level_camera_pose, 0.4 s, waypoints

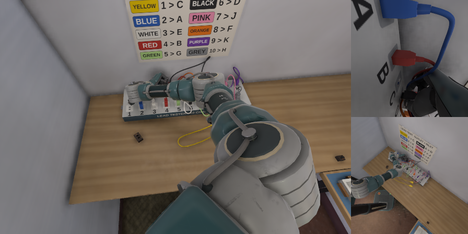R -36 633 586, 78 60 17, -12 -12 99, 5, tips 10 34 124, 15 62 126, 7 45 63, -11 43 55, -22 42 51. Base. Head -45 57. Camera 697, 0 84 54, 100 0 0
R491658396578560517488488599005t500500500i500500500m500500500r500500500l500500500 B500500500 E500500

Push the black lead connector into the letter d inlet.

R492660396572567517487489599000t510538481i508461479r501500500l501500500
